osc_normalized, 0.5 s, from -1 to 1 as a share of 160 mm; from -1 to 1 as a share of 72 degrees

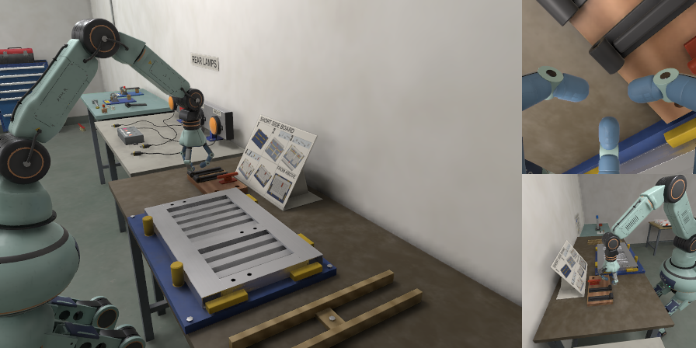R 489 -9 856, -1 0 -100, 8 -100 0, 35, tips 0 -26 133, 21 13 133, -22 13 133. Base. Camera -241 -1129 1347, 64 68 -37, 72 -69 -1

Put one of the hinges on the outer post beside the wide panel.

[0.385, 0.266, -0.024, 0.001, 0.001, -0.203, 0.50, 0.000, 0.000, 0.000, 0.000, 0.000, 0.000, 0.000, 0.000, 0.000, 0.000, 0.000, 0.000]
